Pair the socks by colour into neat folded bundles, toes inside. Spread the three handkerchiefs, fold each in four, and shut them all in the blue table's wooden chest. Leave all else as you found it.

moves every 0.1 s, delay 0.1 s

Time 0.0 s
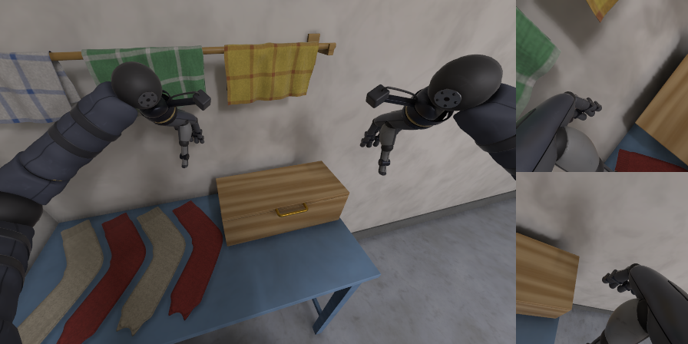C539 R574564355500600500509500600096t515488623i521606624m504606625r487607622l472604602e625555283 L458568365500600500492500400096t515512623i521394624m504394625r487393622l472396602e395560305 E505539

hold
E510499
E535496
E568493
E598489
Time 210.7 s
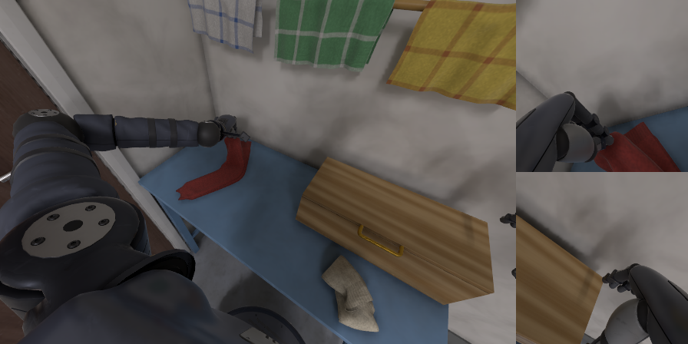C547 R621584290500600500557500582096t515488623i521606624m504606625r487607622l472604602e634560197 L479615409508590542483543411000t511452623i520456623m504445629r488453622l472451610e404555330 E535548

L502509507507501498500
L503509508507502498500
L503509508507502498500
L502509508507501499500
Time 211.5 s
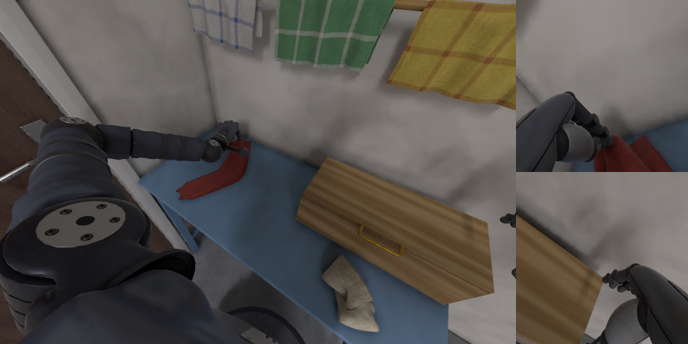C547 R621584290500600500557500582096t515488623i521606624m504606625r487607622l472604602e634560197 L481622416515578561482562424000t511452623i520456623m504445629r488453622l472451610e408561333 E535548

L501502502
hold
L500500500
hold
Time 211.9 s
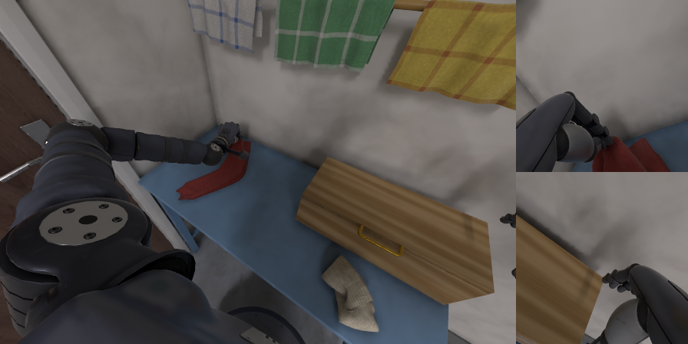C547 R621584290500600500557500582096t515488623i521606624m504606625r487607622l472604602e634560197 L481623417516577562482564426000t511452623i520456623m504445629r488453622l472451610e409562334 E535548

hold
L500501501
L501502503
L502504504501501500500
L503505505
L502506505500502500500
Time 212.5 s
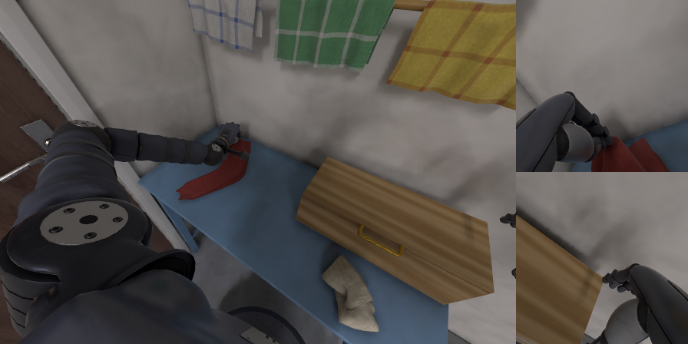C547 R621584290500600500557500582096t515488623i521606624m504606625r487607622l472604602e634560197 L482625419516576563481565426000t511452623i520456623m504445629r488453622l472451610e410563335 E535548

L501506505
L501506504500501500500
L501506502500502500500
L500506501499502501500
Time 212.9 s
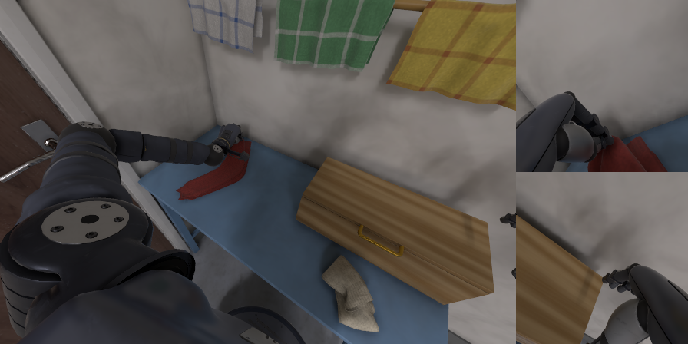C547 R621584290500600500557500582096t515488623i521606624m504606625r487607622l472604602e634560197 L483628421518576562479565427000t511452623i520456623m504445629r488453622l472451610e412565335 E535548

L500506500498501501500
L501507500497501501500
L500507500496502501500
L499507500494502502500
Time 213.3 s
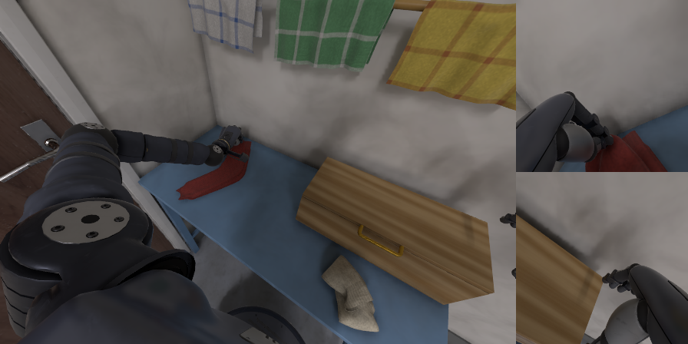C547 R621584290500600500557500582096t515488623i521606624m504606625r487607622l472604602e634560197 L483631421518579558476561424000t511452623i520456623m504445629r488453622l472451610e412565336 E535548

L499507500493502502500
L500505500495502502500
L500503500496502501500
L500502499
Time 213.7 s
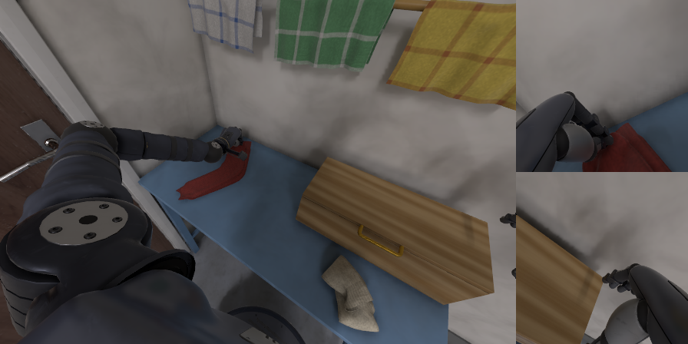C547 R621584290500600500557500582096t515488623i521606624m504606625r487607622l472604602e634560197 L483634421518584550472554420000t511452623i520456623m504445629r488453622l472451610e412564336 E535548

hold
hold
L500500500
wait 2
L500499500500500501500t506490496i500504498m500511494r500499500l500498500
L500498500t505502500i501493502m500502496r499492501l498492501
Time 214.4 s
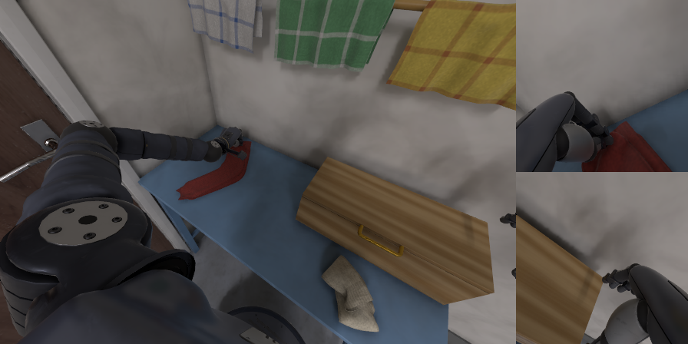C547 R621584290500600500557500582096t515488623i521606624m504606625r487607622l472604602e634560197 L483634420517585550472553420000t510452623i520456623m504445629r488453622l473451610e412564336 E535548

L500496499t505517502i501479504m500488499r500484501l499484501
L499495499500499500500t504524502i501477502m501487498r500483500l500482500
L499494499499499501500t505527503m501487498r501489499l501488499
L500494499498500501500t501513500i500490499m500494497r500491499l501492499
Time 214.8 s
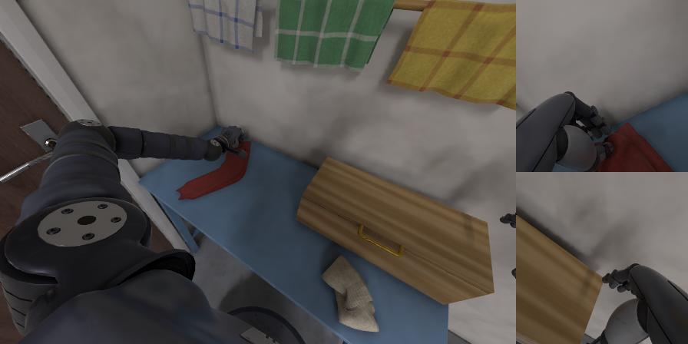C547 R621584290500600500557500582096t515488623i521606624m504606625r487607622l472604602e634560197 L482632420516585550472552419024t515473624i522435626m504432627r488435622l472433610e411563336 E535548

L500495500498500501500t500503500i499496500r500495500l501495499
L500497500498500500500m500501499
L500499500499500500500l500499500
hold
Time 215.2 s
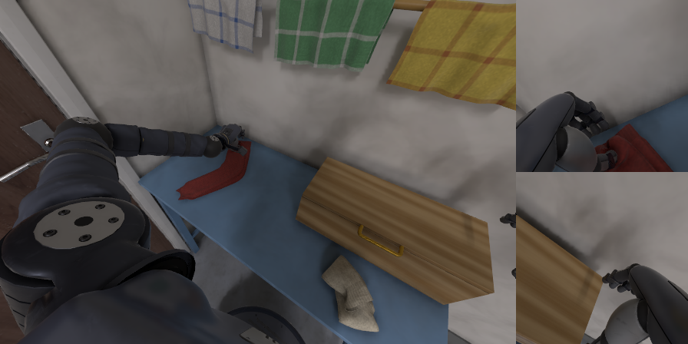C547 R621584290500600500557500582096t515488623i521606624m504606625r487607622l472604602e634560197 L482630420516587547472550418030t515476624i521431626m504431625r487430622l473428609e411562335 E535548

hold
hold
L499496499497501501500
L498492498494502502500
L497488497491503503500
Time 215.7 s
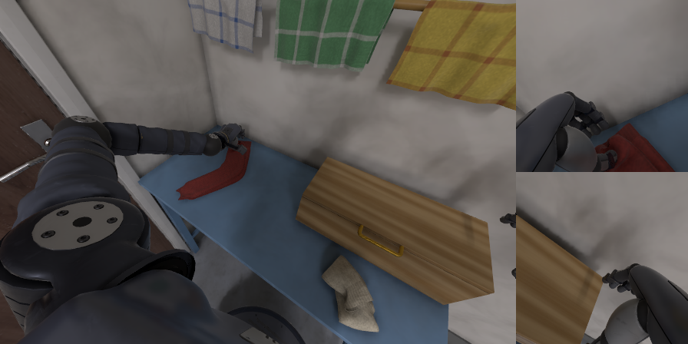C547 R621584290500600500557500582096t515488623i521606624m504606625r487607622l472604602e634560197 L482629419515589543470546416030t515476624i521431626m504431625r487430622l472428609e410560335 E535548

L496486495488505504500
L495486494487505505500
L494487493488505505500
Re500501500 L493489491488505506500e497484499
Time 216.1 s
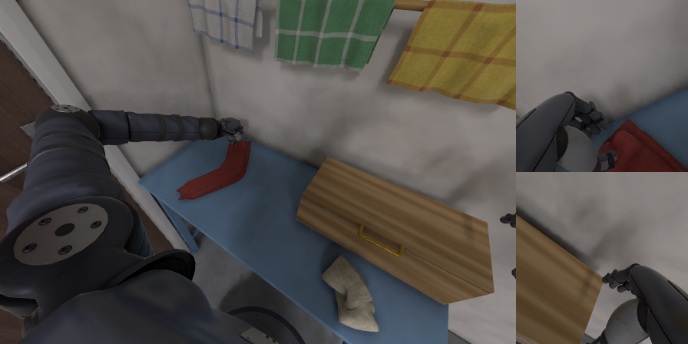C547 R621584290500600500557500582096t515488623i521606624m504606625r487607622l472604602e634560197 L480623416511596525461528412030t515476624i521431626m504431625r487430622l472428609e408553334 E535548

L492491489488505506500e497486499
L491492488488506506500
L490493486488507506500
L489493483488507506500
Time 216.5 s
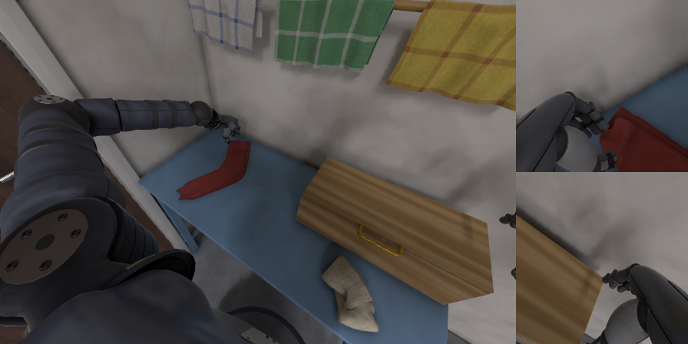C547 R621585290500600500557500582096t515488623i521606624m504606625r487607622l472604602e634561197 L476620411505599509453510412030t515476624i521431626m504431625r487430622l472428609e407549334 E535548

L488495482489507507500
L490496485491506506500
L493498489494504504500
L496499494497502502500
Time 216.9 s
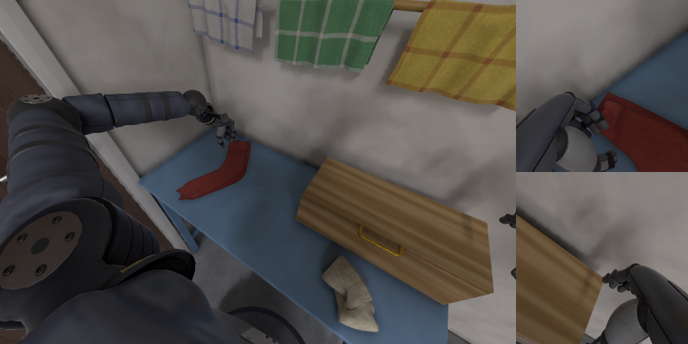C547 R621585290500600500557500582096t515488623i521606624m504606625r487607622l472604602e634561197 L471618403496600494445492417030t515476624i521431626m504431625r487430622l472428609e404548331 E535548

hold
hold
hold
L496500494500502500500t500505500i500495500m500495501r500495500l500495500
L492500487500504499500
